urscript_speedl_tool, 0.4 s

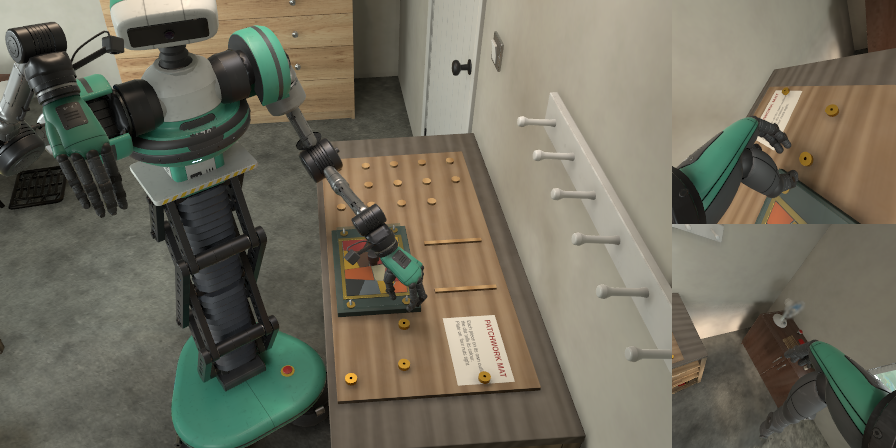R -374 629 822, 0 100 0, 54 0 -84, 96, tips 15 -12 123, 21 106 124, 4 106 125, -13 107 122, -28 104 102. L 116 1222 1106, -1 100 1, -82 -1 57, 34, tips 15 -22 124, 24 -71 126, 6 -72 125, -10 -40 66, -21 -39 60. Base. Camera 1319, -2 66 75, 100 4 0

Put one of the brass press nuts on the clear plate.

speedl(in_tool([0.000, 0.000, 0.000, 0.00, 0.00, 0.00]), a=5) # right
rq_move(0) # right
set_thumb([0.000, 0.000, 0.000]) # right
set_index([0.000, 0.000, 0.000]) # right
set_middle([0.000, 0.000, 0.000]) # right
set_ring([0.000, 0.000, 0.000]) # right
set_little([0.000, 0.000, 0.000]) # right
speedl(in_tool([0.017, -0.017, 0.088, -0.01, 0.00, -0.14]), a=5) # left
rq_move(166) # left
set_thumb([0.000, 0.000, 0.000]) # left
set_index([0.000, 0.000, 0.000]) # left
set_middle([0.000, 0.000, 0.000]) # left
set_ring([0.000, 0.000, 0.000]) # left
set_little([0.000, 0.000, 0.000]) # left
set_base([0.000, 0.000, 0.000])
